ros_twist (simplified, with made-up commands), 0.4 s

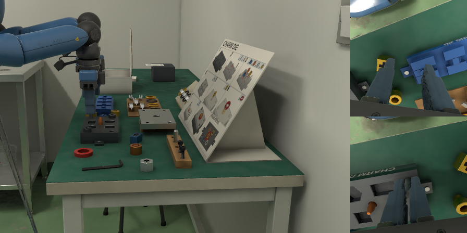R 386 27 57, 1 0 -100, -1 100 0, 10. L 378 171 78, 1 0 -100, 50 86 1, 41. Base. Camera 489 -1188 361, 12 96 -26, 99 -12 2

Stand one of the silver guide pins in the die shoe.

right_twist: {linear: {x: 0.001, y: 0.000, z: -0.009}, angular: {x: 0.00, y: 0.00, z: 0.00}}
right_gripper: {position: 0.000}
left_twist: {linear: {x: 0.000, y: 0.000, z: 0.000}, angular: {x: 0.00, y: 0.00, z: 0.00}}
left_gripper: {position: 0.041}
cmd_vel: {linear: {x: 0.000, y: 0.000}, angular: {z: 0.000}}
